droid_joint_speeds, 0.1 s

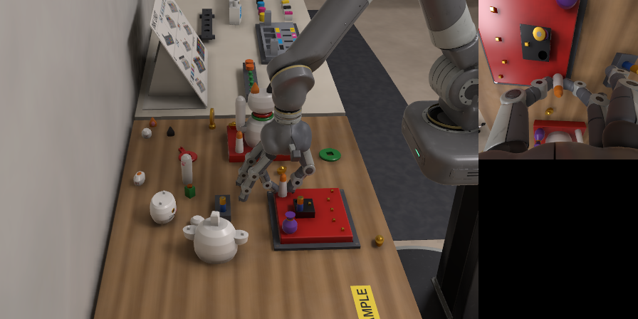R joints -8 19 15 117 -21 51 11, 500 168 55, 2 0 -100, 100 6 2, 14, tips 0 -20 176, 30 94 176, 0 17 177, -30 95 176. Torso joints 644. Base. Camera 647 1365 904, -3 -84 -54, -100 4 0

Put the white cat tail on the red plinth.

[-0.15, 0.00, -0.16, -0.02, 0.04, 0.02, 0.71, 1.00, 0.000, 0.000, 0.000, 0.000, 0.000, 0.000, 0.000, 0.000, 0.000, 0.000, 0.000, 0.000, 0.000, 0.000, 0.000, 0.00]
